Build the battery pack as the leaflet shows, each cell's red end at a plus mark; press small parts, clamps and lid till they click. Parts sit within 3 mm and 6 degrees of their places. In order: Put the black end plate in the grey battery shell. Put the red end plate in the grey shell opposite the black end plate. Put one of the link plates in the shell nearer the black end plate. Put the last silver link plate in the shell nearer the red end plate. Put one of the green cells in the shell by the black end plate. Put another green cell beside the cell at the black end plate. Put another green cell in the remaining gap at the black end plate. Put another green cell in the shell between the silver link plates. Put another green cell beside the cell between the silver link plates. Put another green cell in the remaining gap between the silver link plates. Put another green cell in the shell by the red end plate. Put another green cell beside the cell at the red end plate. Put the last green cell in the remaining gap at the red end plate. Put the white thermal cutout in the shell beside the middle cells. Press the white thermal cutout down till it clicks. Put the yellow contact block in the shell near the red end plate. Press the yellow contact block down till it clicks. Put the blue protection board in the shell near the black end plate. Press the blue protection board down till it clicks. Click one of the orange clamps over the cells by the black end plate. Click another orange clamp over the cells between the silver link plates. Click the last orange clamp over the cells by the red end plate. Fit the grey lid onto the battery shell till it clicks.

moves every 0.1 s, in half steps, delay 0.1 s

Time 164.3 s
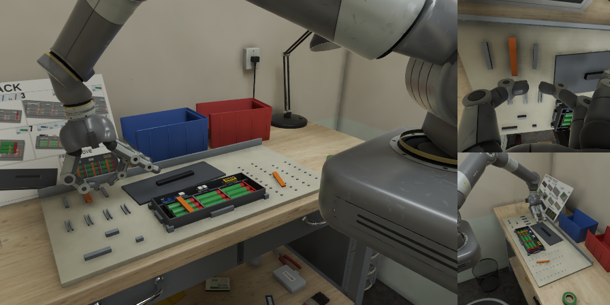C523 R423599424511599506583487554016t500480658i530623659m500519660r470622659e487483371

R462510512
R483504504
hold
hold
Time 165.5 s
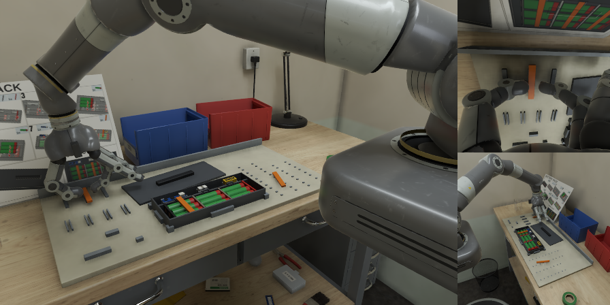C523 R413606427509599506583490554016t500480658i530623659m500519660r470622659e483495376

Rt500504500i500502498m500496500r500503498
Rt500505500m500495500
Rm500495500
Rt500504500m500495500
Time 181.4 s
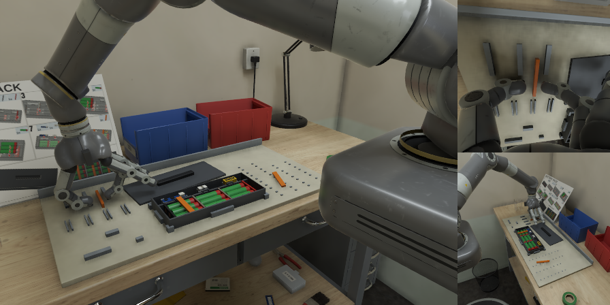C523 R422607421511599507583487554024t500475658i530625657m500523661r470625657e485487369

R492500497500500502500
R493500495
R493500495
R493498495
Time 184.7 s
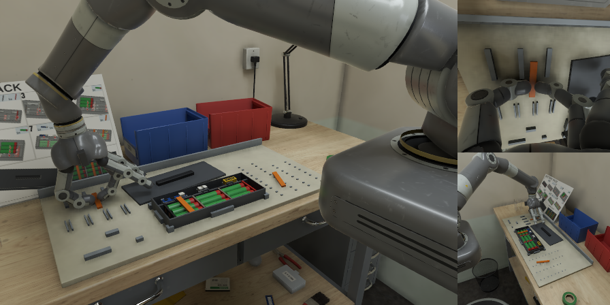C523 R421607422514599507585485551004t500483658i530618662m500511661r470618663e484490369

R504480501i500492506r500492506
R514470500i500492505r500492505
R531460499i500492505
R557458498
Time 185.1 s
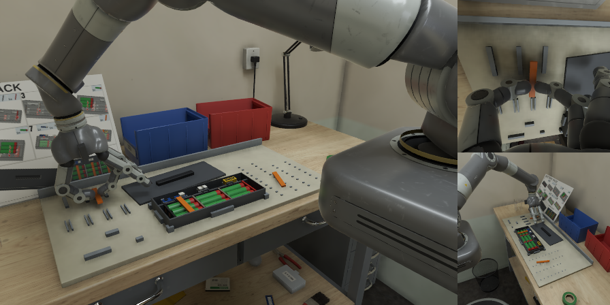C523 R423601422513599508585485551004t500483659i530608669m500511661r470608670e486483368

R579464498i500496502r500496502
R591478498500498498500
R596490496
R598496497
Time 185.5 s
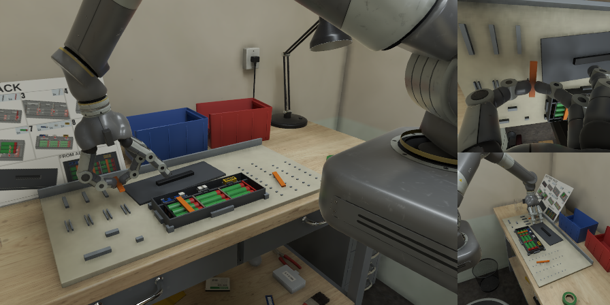C523 R441595421513599508584485552004t500483659i530603672m500511661r470604672e495467364

R597498498
R597500498501500496500
R596502496503498496500
R596508494
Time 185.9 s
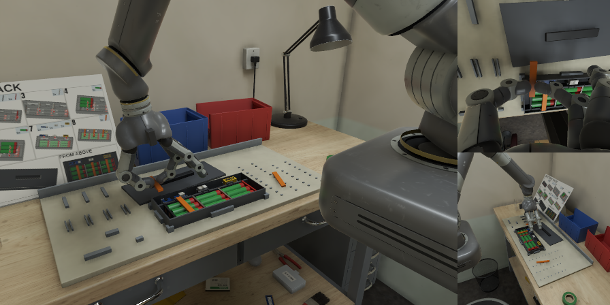C523 R462595421514599508584484552004t500483659i530603672m500511661r470603672e503457363

R598512497
R595516500
R585516499500500498500
R563512497
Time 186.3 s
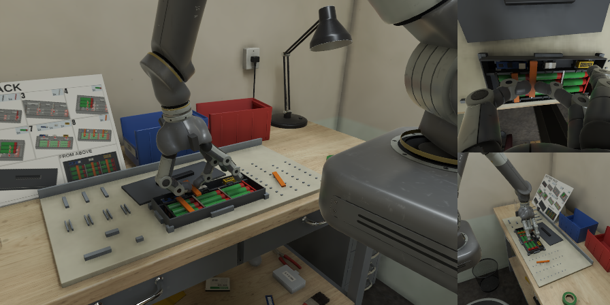C523 R481597420514599509583483552004t500483659i530603672m500511661r470603672e508452364

R541508498500500498500
R518504499
hold
R500500500500500498500
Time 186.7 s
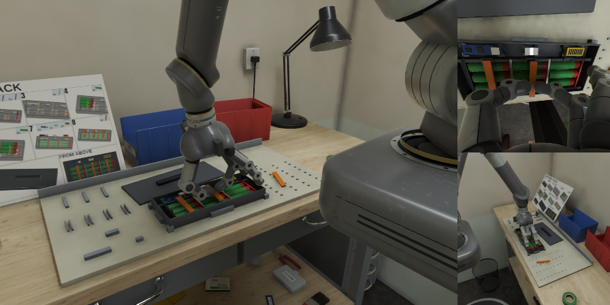C523 R491599419514599509583483553004t500483659i530603672m500511661r470603672e510450365

hold
Rt500505497i500501500m500492496
R498504500498498500500t500508496m500488493
R496508499t500510494i500498501m500484490r500497501
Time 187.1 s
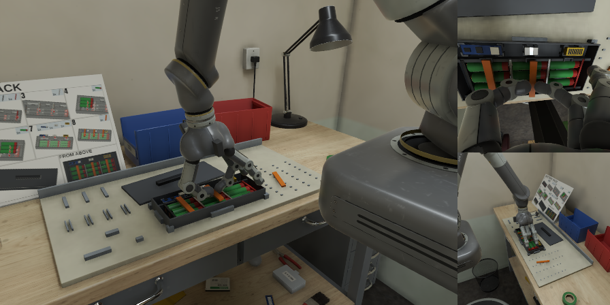C523 R491599419515598510583482553004t500483659i530603672m500511661r470603672e510450365

R498508500i500495503r500495503
R500508500i500494503r500494503
R500510498i500494503r500495503
R500512500r500496502
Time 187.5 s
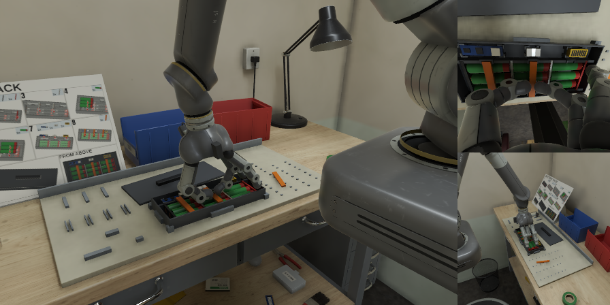C523 R490601419515598509583482554004t500484659i530599674m500511661r470598675e508451366

R500514500
R502518500
R502520500
R502522502
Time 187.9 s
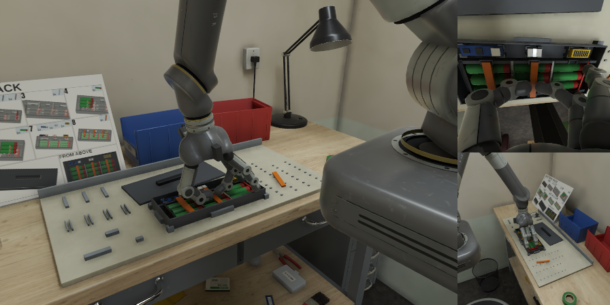C523 R490602419515598509583482554005t500484657i530596676m500513660r470597675e508452366

Ri500498501m500482491r500497501
R502518502t500507498i500499500m500486494r500497501
R504508503t500502499m500495498r500499500
R504498503t500499500i500501500m500500501r500500501
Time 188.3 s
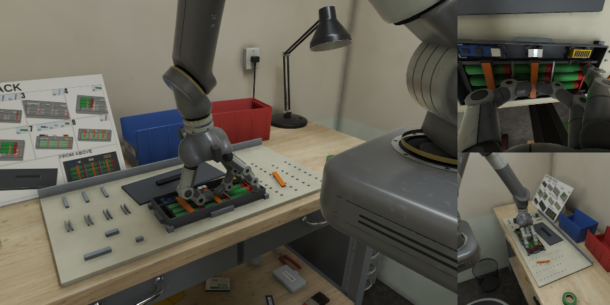C523 R490602419516598509582482554005t500484656i530595676m500513660r470598675e508452366

R504496503t500498500m500502500r500501500
Rt500497500i500501500m500503500
R502498500500500500500
hold
